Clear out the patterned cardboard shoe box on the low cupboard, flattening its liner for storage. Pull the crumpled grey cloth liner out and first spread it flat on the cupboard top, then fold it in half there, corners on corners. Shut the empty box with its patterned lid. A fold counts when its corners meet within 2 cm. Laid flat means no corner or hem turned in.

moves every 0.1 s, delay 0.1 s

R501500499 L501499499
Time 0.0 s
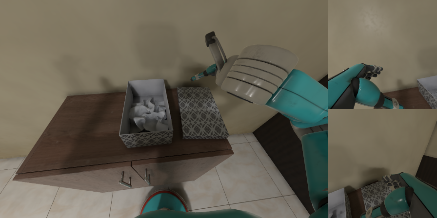C550 R525539317452564560577499563063t510492581i514569582m503570583r492570580l481569568e574540274 L416518279547564560545541420064t510508581i514431582m503430583r492430580l481431568e412554232 E494550

L501500499
L500501502500500499500
L500504507499501497500
L499507513497502495500e503504510
L499511518496502493500e505505514
R501499499 L501515524495503492500e506506516
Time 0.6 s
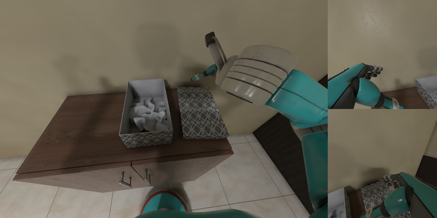C550 R525539317452564560577499563063t510492581i514569582m503570583r492570580l481569568e574540274 L416520282551564558545537419064t510508581i514431582m503430583r492430580l481431568e412555233 E494550

L504519530493504491500e507506518
L508522536492504491500e508505522
L514525541490505493500e511504525
L522527545488507495500e513502529
L530529547487508497500e515500531
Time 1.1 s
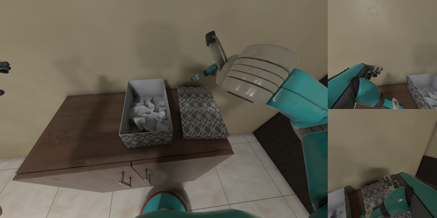C550 R525539317452564560577499563063t510492581i514569582m503570583r492570580l481569568e574540274 L419530299564562545543519412064t510508581i514431582m503430583r492430580l481431568e417558243 E494550

L538530547486509500500e517498532
L546530545486509505500
L551530541487510510500
L553529536487510514500
L552527531489510519500e524485531
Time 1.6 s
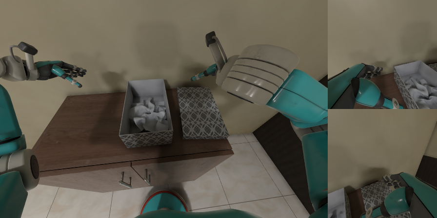C550 R525539317452564560577499563063t510492581i514569582m503570583r492570580l481569568e574540274 L439547323567573517528497404064t510508581i514431582m503430583r492430580l481431568e426556260 E494550

L548525525491509523500e523482527
L541522520493508526500e523480524
L534518516496507528500e524479522
L525513514499506529500e524480519
L517508512501505529500e523480516
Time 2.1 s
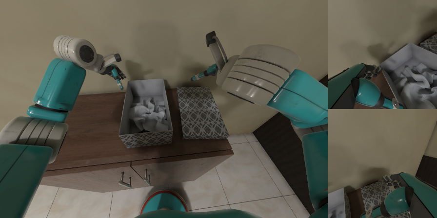C550 R525539317452564560577499563063t510492581i514569582m503570583r492570580l481569568e573540274 L462560336532595496516490402064t510508581i514431582m503430583r492430580l481431568e437548273 E494550

L510504511502503529500e522481512
L504500509504502527500e519482510
L500496508505502523500e516486507
L498494506504501519500e514488505
L497493505503501516500e512489503
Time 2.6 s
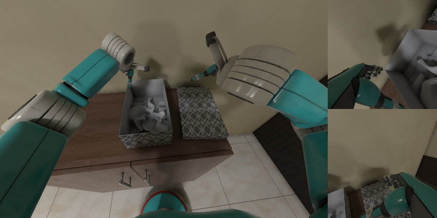C550 R525539317452564560577499563063t510492581i514569582m503570583r492570580l481569568e573540274 L465562343482598500513502401064t510508581i514431582m503430583r492430580l481431568e447539279 E494550

L497494503503500511500
L498496501502500506500
hold
hold
hold
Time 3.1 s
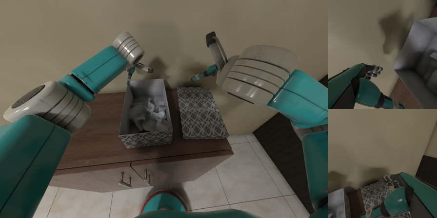C550 R525539317452564560577499563063t510492581i514569582m503570583r492570580l481569568e573540274 L464559345465594504511508401064t510508581i514431582m503430583r492430580l481431568e450535280 E494550

hold
L499499497
L498499496
L498499495
hold
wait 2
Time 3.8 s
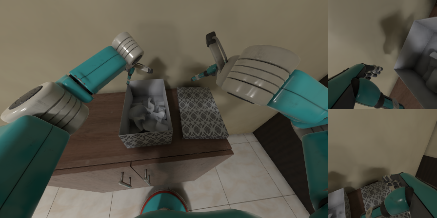C550 R525539317452564560577499563063t510492581i514569582m503570583r492570580l481569568e573540274 L464559344465594504511508401064t510508581i514431582m503430583r492430580l481431568e449536280 E494550

R499501498 L499501498
R499506499e493520504 L499507498e505513501
R499514499e487539506 L499515498e507528502
R499522499e484549506 L499523498e508536502
R499526499e484549504 L499526498e507536501
R499525498e486544503 L499525498e507535501
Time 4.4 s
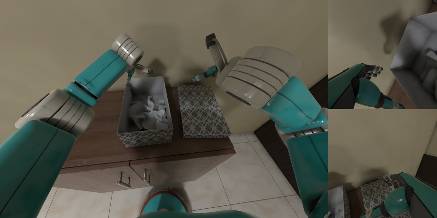C550 R525540316452564560577499563063t510492581i514569582m503570583r492570580l481569568e569548274 L464560344466594504511508401064t510508581i514431582m503430583r492430580l481431568e451540279 E494550

R499521498e492532504 L499520497e508532502
R500513498e496519506 L500512497e508527502
R500504498e499507505 Le508515502
hold
hold
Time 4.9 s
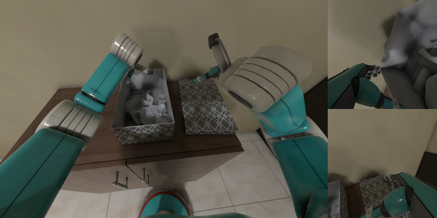C550 R525539314452564560577499563063t510492581i514569582m503570583r492570580l481569568e566552275 L464559342466594504511508401064t510508581i514431582m503430583r492430580l481431568e454545278 E494550

hold
hold
R510504500501492500500t500502501i500498501m500498500r500498500l500498501e522500481 L499510499499500500500t500498501i500502501m500502500r500502500l500502501
R520507501502484501500t500512501i500488501m500488500r500488500l500491504e539499462 L499519500497500499500t500488501i500512501m500512500r500512500l500509504
R525508501502481501500m500488500r500488500 L500523500496500499500m500512500r500512500
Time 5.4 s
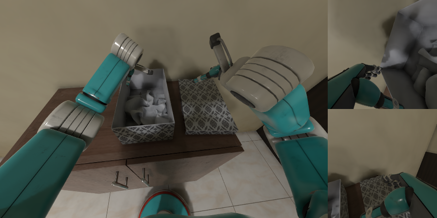C550 R527539315449563558575499566063t510493581i514569582m503569583r492570580l481568568e570552272 L464560342465594503511508401064t510507581i514431582m503431583r492430580l481432568e454546278 E494550

R525508501502480501500t500511500i500490500m500488500r500489500l500493503 L500523500497500499500t500489500i500510500m500512500r500511500l500507503
R524508501502480501500t500502499i500499499m500495500r500495500l501494501 L499523500497500498500t500491499i500508499m500505500r500505500l500509501
R523507501502480501500t500503500i500497500m500496500r500496500e516493465 L499523500497500498500t500497500i500503500m500505500r500505500l501507501
R523507502502480501500t500506500i500498500r500498500l500497500 L499522500497500498500t500496500i500504500m500505500r500505500
R524508502503481501500t501523496i500489499m500494499 L499521500497501499500t501487498i500506499m500504499l500501500
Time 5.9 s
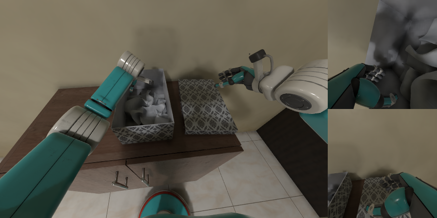C550 R539544316431561538547498588041t510505582i514557583m503555583r492555580l482556572e586547249 L464573343468595497511501401036t510492582i514447583m503445583r492445580l482446572e456549278 E494550

R525508501503481501500t500508499i500496499m500497499 L499520499498500499500t500498500i500502500m500502500
R524508501502480501500t500495500i500501500m500501500 L499519498498500499500t501482495i500510498m500506499
R524508501502480500500 L499517498t499505500i500498500m500500501
R523508501503480500500 L499515498m500499500
R523508500503480501500 L499514498
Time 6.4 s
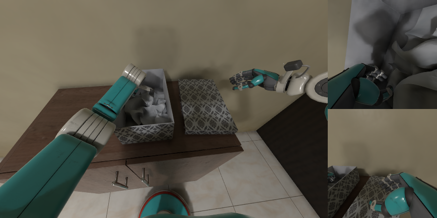C550 R551548317420558517517495598029t510513582i514552583m503552582r492554580l482555572e586551245 L464583344469595493511497401017t511479580i514454582m503452582r492449580l482447572e459550277 E494550

R521507500503481501500 L499513498
R512503499502488500500t500499500 L499508497
R503501498
R499500498
Li501500501
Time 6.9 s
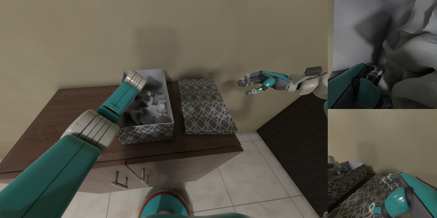C550 R560551317418557496489491599035t510508582i514553583m503554583r492554580l482555572e584550251 L464588344469595494511497401030t509489582i513449582m503449582r492449580l482447572e460551277 E494550

L498501497
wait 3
Li502499500
R498499497
R498499496
Li501499501
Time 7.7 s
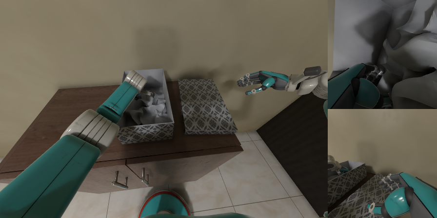C550 R560551318418557496489491599036t510508582i514553583m503554583r492554580l482555572e584550251 L464588345469595494511497401030t509489582i514450583m503449582r492449580l482447572e460551277 E494550

R499499498
hold
hold
Lt500496500i500505500m500505500r500505500l500504500
hold
Lt500496501i500506500m500505500r500505500
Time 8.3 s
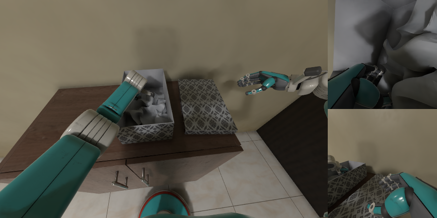C550 R560551317418557496489491599036t510508582i514553583m503554583r492554580l482555572e584550251 L464588345469595494511498401027t509488582i514450583m503452583r492451580l482449572e460551277 E494550

L498502496t500496500m500505500r500505500l500504500
Lt500496500i501507499m500505500r500505500l500504500
Lt500495500i501507499m500505500r500506500l500505500
Lm500505500r500506500l500505500
Lt500496500i500505500m500505500r500506500l500506500
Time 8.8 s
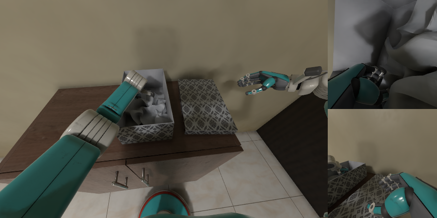C550 R560551317418557496489491599036t510508582i514553583m503554583r492554580l482555572e584550251 L464588345469595494511498401016t510482582i514454583m503459583r492458581l482455572e460551277 E494550

Lt500496500i500505500m500505500r500506500l500506500
Lt500496500i500505500m500505500r500506500l500506500
Lt500496500i501506500m500505500r500506500l501506500
Lt500495500i501506500m500505500r500506499l501506500
Lt500495500i501501500m500506500l501506500
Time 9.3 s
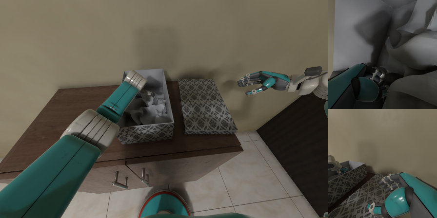C550 R560551317418557496489491599036t510508582i514553583m503554583r492554580l482555572e584550251 L464588345469595494511498401005t510477582i513458583m503466583r492468581l482465573e460551277 E494550

Lt500494499
Lt500492499i500500499
hold
Lt501489497i500505499m501505497
Lt502484493i500509498m501507496
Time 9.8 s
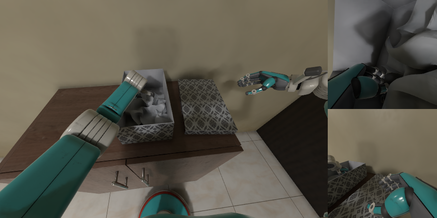C550 R560551317418557496489491599036t510508582i514553583m503554583r492554580l482555572e584550251 L464588345469595494511497401003t510476584i514458583m502468585r491471580l482470573e460551277 E494550

Lt502479490i500511496m501508495
hold
hold
Li499508497
Lt500481492
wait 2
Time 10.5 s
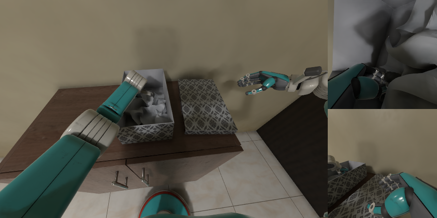C550 R560551317418557496489491599036t510508582i514553583m503554583r492554580l482555572e584550251 L464588345469595494511497401000t512474583i513462582m505467584r492472580l482470572e460551277 E494550

L500480496503501499500
L500459494507502497500
L501447492509503496500
L502447492510504496500
L505451492510505496500
